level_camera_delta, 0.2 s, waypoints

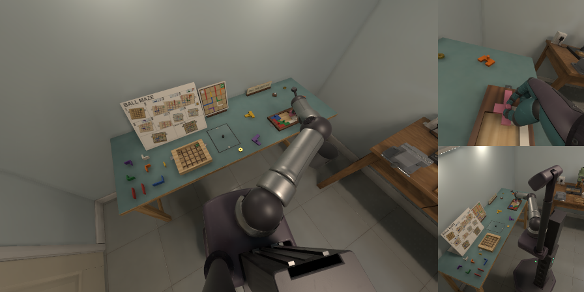R 537 740 765, -8 92 38, 98 0 22, 1, tips 15 35 125, 16 58 126, 6 45 64, -10 43 57, -22 41 52. Base. Camera 790, 0 84 54, 100 0 0

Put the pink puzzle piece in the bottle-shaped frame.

R500503500500501500499t501509498i500492498m500499501r500500500l500500500
